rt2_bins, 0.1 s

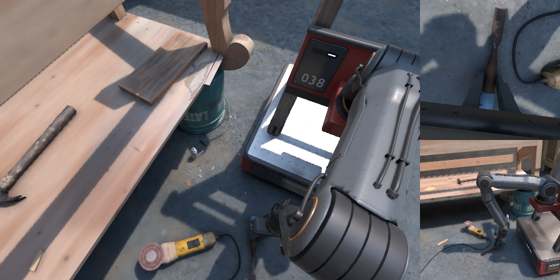R 526 -96 20, 24 -18 -95, 37 -89 26, 28. Camera 687 -200 991, -43 -23 -87, -45 89 -1

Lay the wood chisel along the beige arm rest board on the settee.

0 128 127 137 128 128 128 255
